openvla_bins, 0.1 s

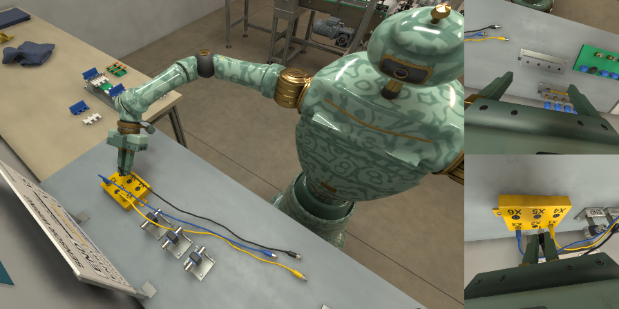R -339 49 706, -19 97 16, 95 22 -21, 13. L 286 280 306, 2 61 79, 79 48 -38, 110. Base. Camera 1531, -2 -61 -79

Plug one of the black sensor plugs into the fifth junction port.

128 128 128 128 128 128 1 128 128 128 128 128 128 255 128 128 128
